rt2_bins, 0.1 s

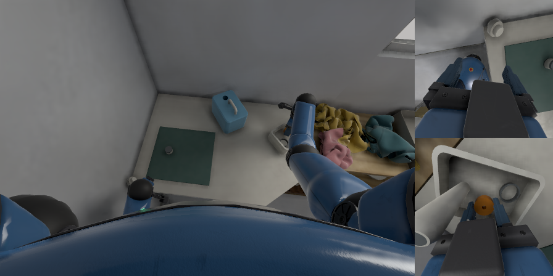R 556 -438 68, -5 -7 -100, -82 58 0, 42. L 243 275 102, 16 30 -94, 88 -47 0, 94. Camera 93 -1 904, 45 -1 -89, -2 -100 0

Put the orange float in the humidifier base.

0 128 128 124 128 128 128 151 128 128 128 128 128 128 0
